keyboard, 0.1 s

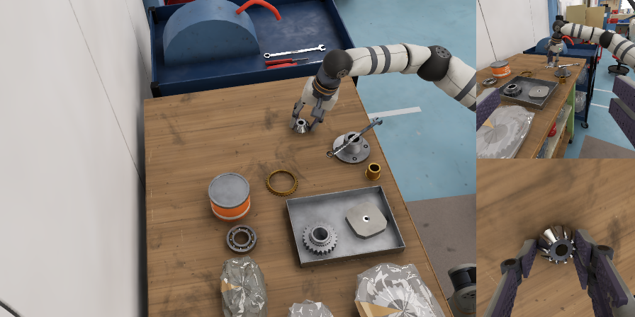R 129 963 856, -28 96 7, -93 -28 24, 46. L 485 759 309, -51 12 85, 86 4 51, 120. Camera 1840, -5 79 61, 100 6 0

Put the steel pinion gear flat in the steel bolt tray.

R> x10
